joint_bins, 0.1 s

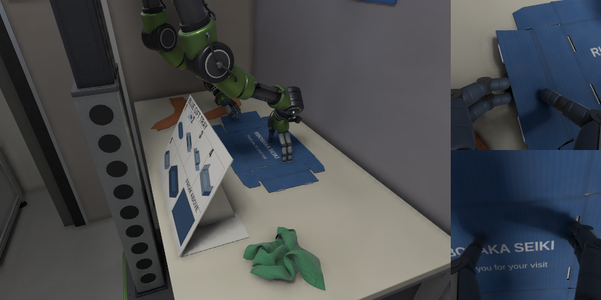R joints -12 10 54 45 -63 81, 465 -66 16, 0 0 -100, 0 -100 0, 126, tips 0 -72 145, 12 72 146, -12 73 145. L joints 33 -2 59 49 -86 6, 416 254 13, 52 -27 -81, -38 -92 6, 40, tips 0 29 129, 12 -29 131, -12 -27 130. Torso joints 843. Base. Camera -3 -937 625, 24 81 -53, 95 -30 -4

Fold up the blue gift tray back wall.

128 128 128 128 128 128 250 128 128 128 128 128 128 128 128 128 131 128 124 135 129 123 51 128 128 128 128 128 128 128 128 128 128 128 128 128
